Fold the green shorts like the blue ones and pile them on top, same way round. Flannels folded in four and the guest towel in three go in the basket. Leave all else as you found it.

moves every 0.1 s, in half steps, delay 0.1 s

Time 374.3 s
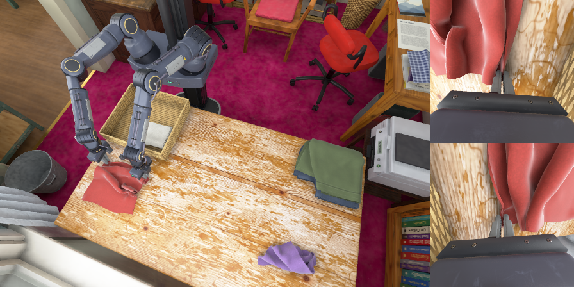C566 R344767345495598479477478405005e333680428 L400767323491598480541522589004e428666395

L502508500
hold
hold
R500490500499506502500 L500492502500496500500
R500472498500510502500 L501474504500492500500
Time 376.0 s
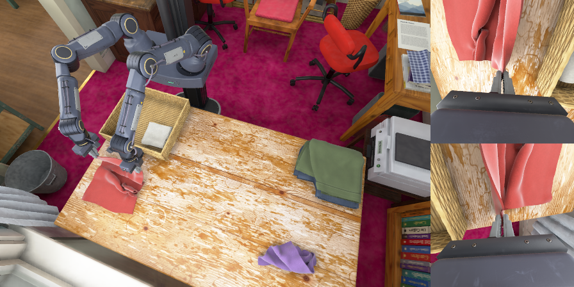C566 R343740344493598482467481408005e333664429 L400740324494598483533518592004e429648400

R502472501 L500470500
R502492501
R500500502 L502500500500500500500
L502502501
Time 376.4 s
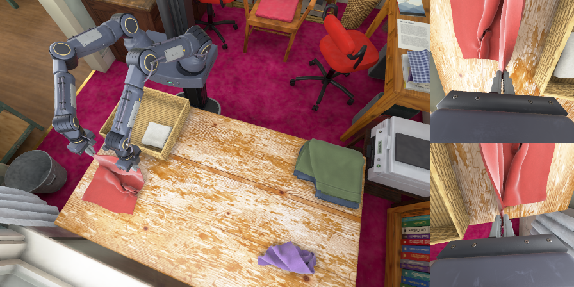C566 R343734344494598483467482407005e334662429 L400734323494598484533517593004e429646401

hold
hold
L500500502
hold
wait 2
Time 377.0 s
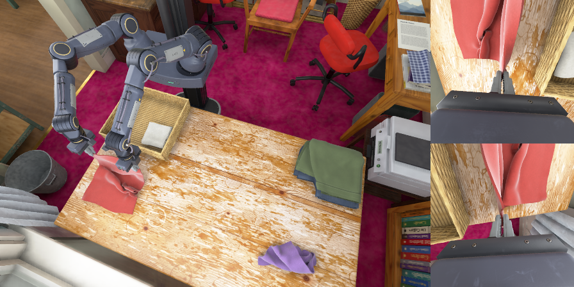C566 R343734344494598483467482407005e334661430 L400734323494598484533517593004e429646401

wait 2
R500472502498500500500 L500472502496500501500
R500442502494500501500 L500442502494500501500e501468518
R502428501492500502500 L500426502495500503500e503462520
R502432501495500503500 L500432502495500503500
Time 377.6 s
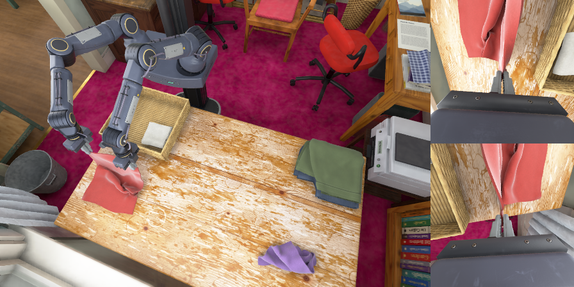C566 R343726344493598481467479408005e333658431 L400726323493598481533520592004e429642403

R502432500495500503500 L500434502494498501500
R502432501494500501500 L500432502494498501500
R503434503494500501500 L501434504492500502500
R503434503494500501500e503474512 L501432504493500504500
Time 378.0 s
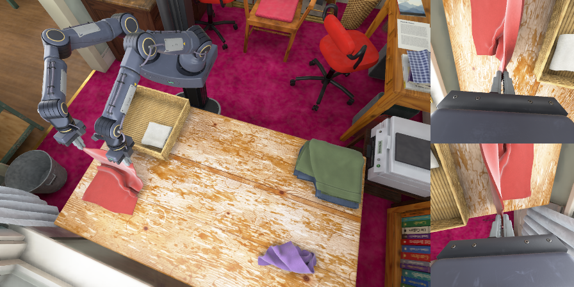C566 R343711343491597477467475409005e333650434 L399711323492597477532524591004e431634407

R503436503494500501500e503476512 L501436504495500503500
R500436502492500502500e503476512 L500436502494500501500
R500436502493500504500 L501438504492500502500
R501438504493500504500 L501438504493500504500
